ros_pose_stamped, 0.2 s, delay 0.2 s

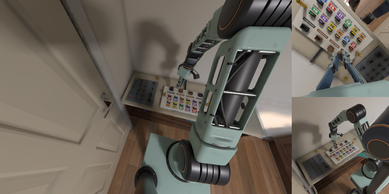R 505 46 133, 0 0 -100, -84 54 0, 14. Base. Camera -13 155 702, 52 15 -84, 28 -96 0
pose: {position: {x: 0.5053, y: 0.0461, z: 0.1331}, orientation: {x: 0.481, y: -0.877, z: -0.002, w: 0.000}}
gripper: {position: 0.0141}
base: {forward: 0.0000, left: 0.0000, turn_left: 0.000}

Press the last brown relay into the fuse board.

pose: {position: {x: 0.5367, y: -0.0590, z: 0.1133}, orientation: {x: 0.692, y: -0.722, z: 0.001, w: -0.001}}
gripper: {position: 0.0003}
base: {forward: -0.0001, left: -0.0001, turn_left: 0.000}
